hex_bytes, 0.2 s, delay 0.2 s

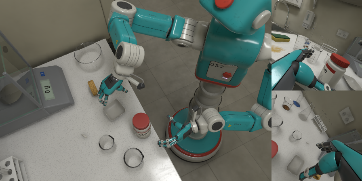R -121 615 321, 1 100 0, -86 1 -50, 63, tips 9 -8 81, 14 68 83, 3 70 83, -9 70 80, -19 69 67. L 23 720 252, -93 16 34, 36 9 93, 63, tips 10 18 76, 14 -80 76, 2 -80 77, -9 -80 74, -19 -78 60. Camera 1711, -8 87 48, 100 9 0

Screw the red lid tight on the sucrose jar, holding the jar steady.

8008008008008008000008008008008008008008008008008008008008008008008138047E1800800800000800800800800800800800800800800800800800800800
